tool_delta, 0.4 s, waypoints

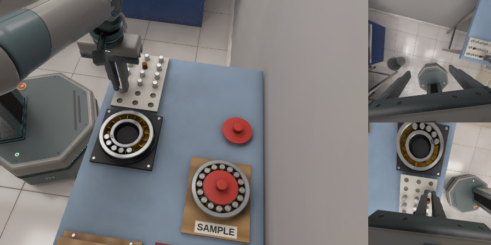R -142 584 443, 0 100 0, -99 0 14, 13. L -182 367 820, 0 100 0, 23 0 -97, 128. Camera 620, 4 87 50, 100 -4 0

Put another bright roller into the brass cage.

R528486462500500500496 L500500500500500500500
